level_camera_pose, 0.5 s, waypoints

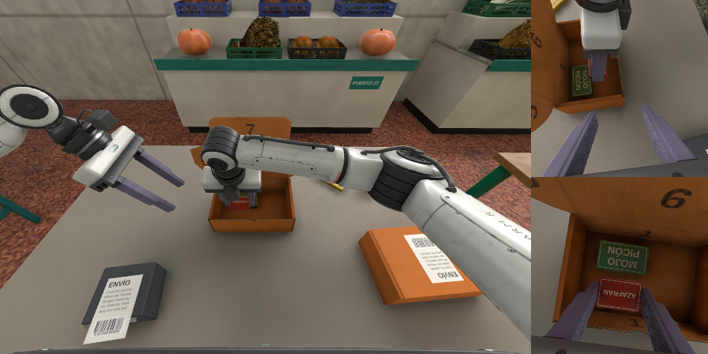R -76 460 317, 0 97 24, 100 0 1, 60. L -225 365 274, 52 86 0, 0 0 -100, 64. Base. Head 0 48. Camera 554, 0 74 67, 100 0 0
R481615329500597524600500501060 L444591318552586500500500400064 B500500500 E500500

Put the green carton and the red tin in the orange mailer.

R481633330500597524600500501075 L444591319
